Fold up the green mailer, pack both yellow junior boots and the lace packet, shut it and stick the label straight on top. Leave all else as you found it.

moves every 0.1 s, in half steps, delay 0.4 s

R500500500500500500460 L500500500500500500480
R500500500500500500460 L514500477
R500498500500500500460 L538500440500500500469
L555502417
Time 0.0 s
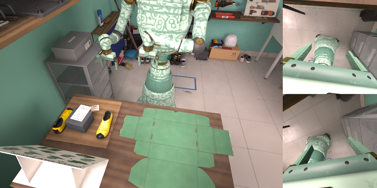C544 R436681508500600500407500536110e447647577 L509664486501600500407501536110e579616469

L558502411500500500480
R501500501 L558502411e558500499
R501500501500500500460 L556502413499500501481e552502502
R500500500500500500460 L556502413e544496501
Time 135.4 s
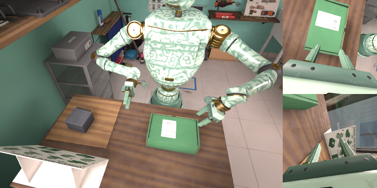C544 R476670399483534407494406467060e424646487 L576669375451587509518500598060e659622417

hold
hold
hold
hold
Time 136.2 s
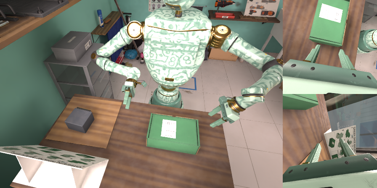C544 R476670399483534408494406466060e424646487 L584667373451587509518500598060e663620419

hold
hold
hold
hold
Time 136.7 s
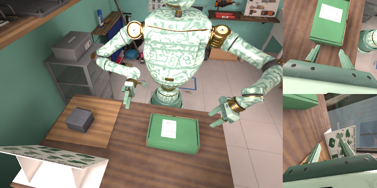C544 R476670399483534408494406466060e424646487 L584667373451587509518500598060e663620419

done
